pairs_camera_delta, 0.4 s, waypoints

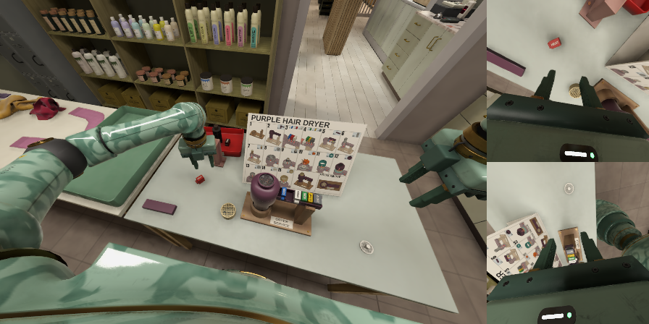R 360 59 343, -1 62 78, -23 76 -61, 48. L -145 9 601, 1 62 79, 99 -12 8, 47. Base. Head 12 52. Camera 643, 0 -61 -79

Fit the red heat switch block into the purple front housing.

R: position x=+0 y=+0 z=+0 | L: position x=-37 y=+36 z=+76 rotation rx=-0.4 ry=-19.4 rz=-25.0 | head pan=-0.1 tilt=-0.1
